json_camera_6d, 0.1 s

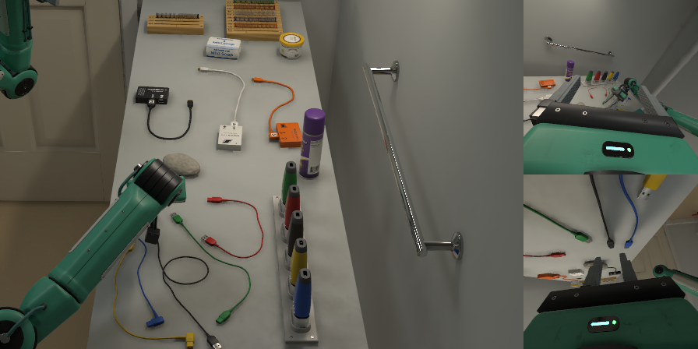R -220 47 1635, -16 15 98, -98 8 -17, 34. L -386 -371 1638, 81 44 -39, -55 31 -78, 110. Camera 1103, 5 -79 -61
{"right": {"position": [-0.220, 0.047, 1.635], "rotation": [0.100, 0.986, -0.133, -0.982, 0.077, -0.170], "gripper": 0.034}, "left": {"position": [-0.386, -0.371, 1.638], "rotation": [0.224, -0.842, -0.490, -0.547, 0.308, -0.779], "gripper": 0.110}}

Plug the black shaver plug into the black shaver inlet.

{"right": {"position": [-0.221, 0.048, 1.637], "rotation": [0.101, 0.986, -0.133, -0.982, 0.077, -0.170], "gripper": 0.034}, "left": {"position": [-0.386, -0.371, 1.638], "rotation": [0.223, -0.842, -0.491, -0.547, 0.309, -0.778], "gripper": 0.110}}
